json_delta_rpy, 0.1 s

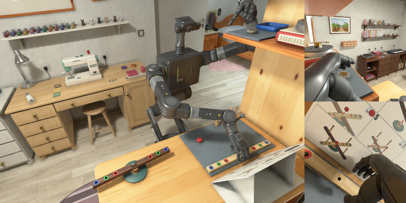R 612 -40 57, 0 0 -100, 100 -3 0, 55, tips 15 12 125, 22 81 125, 4 82 126, -13 82 122, -28 84 110. L 333 116 679, 14 -74 -65, -88 21 -43, 96, tips 15 12 123, 21 -106 124, 4 -106 125, -13 -107 122, -28 -104 102. Base. Camera 968 -710 848, -75 37 -55, 48 88 -7

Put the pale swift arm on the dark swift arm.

{"right": {"position": {"x": -0.2, "y": -0.8, "z": -0.1}}}
